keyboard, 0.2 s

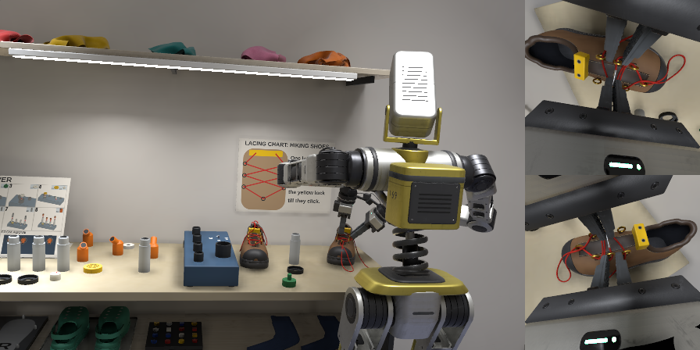R 380 450 1842, -66 70 27, 21 -17 96, 13. L 330 438 1849, -6 98 19, -21 17 -96, 4. Base. Camera 554, 1 13 99, 100 -6 0

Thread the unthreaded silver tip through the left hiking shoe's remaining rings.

R> a6 r8 w1 k1 l2 L> a8 r5 w2 l1 x4
